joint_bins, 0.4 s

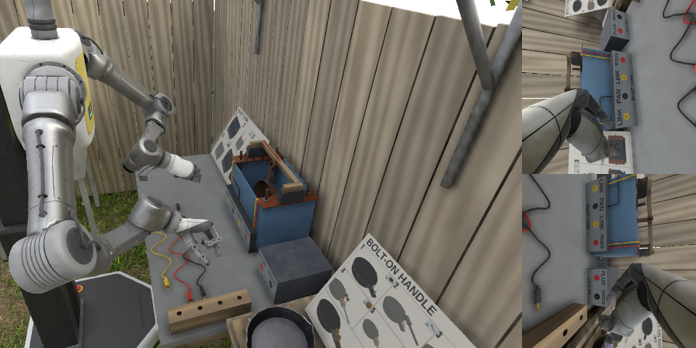R joints -2 71 -61 127 -34 -64 50, 413 -397 168, 36 -61 -71, 86 51 0, 15, tips 15 29 134, 16 72 135, 7 47 80, -11 43 71. L joints 47 21 -103 117 -12 -108 56, 443 18 175, 45 54 -71, -76 64 0, 14, tips 15 -29 134, 16 -72 136, 7 -47 81, -11 -44 71. Torso joints 860. Base. Camera 216 -1111 918, 36 77 -52, 93 -37 9

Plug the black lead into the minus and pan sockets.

129 89 128 114 133 79 129 36 128 128 128 128 128 128 128 128 128 128 128 128 78 110 164 95 99 105 121 34 128 128 128 128 128 128 128 128 128 128 128 128 128 128 128 128
